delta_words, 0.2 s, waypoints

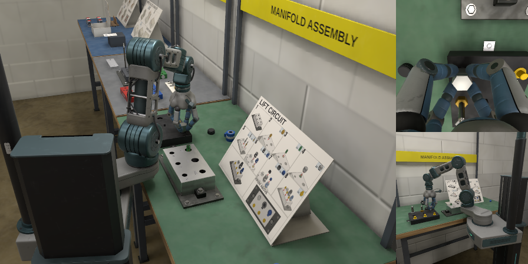R -55 735 1355, 0 100 0, -91 0 41, 26, tips 0 -22 157, 22 0 157, 0 23 157, -22 0 157. Base. Camera 1701, 0 49 87, 100 -1 0

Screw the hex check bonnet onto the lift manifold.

R right 4 up 24 near 20 ccw 7 close 14t500515493i477500488m500477488r523500488 B500500500
